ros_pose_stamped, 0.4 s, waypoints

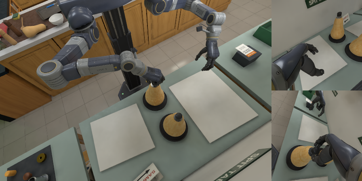R 415 -3 247, 0 -1 -100, 41 91 0, 35, tips 15 22 124, 24 72 125, 7 72 125, -10 40 66, -22 39 59. L 440 308 217, -7 -35 -93, -98 18 0, 70, tips 15 -5 124, 24 -89 125, 6 -89 125, -10 -40 66, -21 -39 60. Base. Camera 757 -199 866, -48 11 -87, 45 88 -14
right_pose: {position: {x: 0.4151, y: -0.0026, z: 0.2467}, orientation: {x: 0.211, y: 0.977, z: -0.003, w: 0.003}}
right_gripper: {position: 0.0351}
right_thumb: {thumb_x: 0.0147, thumb_y: 0.0218, thumb_z: 0.1242}
right_index: {index_x: 0.0241, index_y: 0.0722, index_z: 0.1253}
right_middle: {middle_x: 0.0066, middle_y: 0.0716, middle_z: 0.1252}
right_ring: {ring_x: -0.0098, ring_y: 0.0404, ring_z: 0.0658}
right_little: {little_x: -0.0216, little_y: 0.0391, little_z: 0.0593}
left_pose: {position: {x: 0.4402, y: 0.3081, z: 0.2174}, orientation: {x: 0.629, y: -0.756, z: 0.117, w: 0.140}}
left_gripper: {position: 0.0697}
left_thumb: {thumb_x: 0.0149, thumb_y: -0.0045, thumb_z: 0.1245}
left_index: {index_x: 0.0242, index_y: -0.0892, index_z: 0.1254}
left_middle: {middle_x: 0.0064, middle_y: -0.0892, middle_z: 0.1250}
left_ring: {ring_x: -0.0096, ring_y: -0.0399, ring_z: 0.0656}
left_little: {little_x: -0.0214, little_y: -0.0387, little_z: 0.0596}
base: {forward: 0.0000, left: 0.0000, turn_left: 0.000}

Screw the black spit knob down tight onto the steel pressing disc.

right_pose: {position: {x: 0.4165, y: -0.0032, z: 0.2470}, orientation: {x: -0.124, y: 0.992, z: -0.001, w: 0.002}}
right_thumb: {thumb_x: 0.0149, thumb_y: 0.0219, thumb_z: 0.1242}
right_index: {index_x: 0.0241, index_y: 0.0723, index_z: 0.1253}
right_ring: {ring_x: -0.0099, ring_y: 0.0402, ring_z: 0.0652}
right_little: {little_x: -0.0214, little_y: 0.0392, little_z: 0.0587}
left_pose: {position: {x: 0.4402, y: 0.3078, z: 0.2176}, orientation: {x: 0.629, y: -0.756, z: 0.117, w: 0.140}}
left_gripper: {position: 0.0696}
left_thumb: {thumb_x: 0.0150, thumb_y: -0.0041, thumb_z: 0.1245}
left_index: {index_x: 0.0242, index_y: -0.0886, index_z: 0.1254}
left_ring: {ring_x: -0.0096, ring_y: -0.0399, ring_z: 0.0658}
left_little: {little_x: -0.0213, little_y: -0.0393, little_z: 0.0593}
base: {forward: -0.0001, left: 0.0001, turn_left: 0.000}
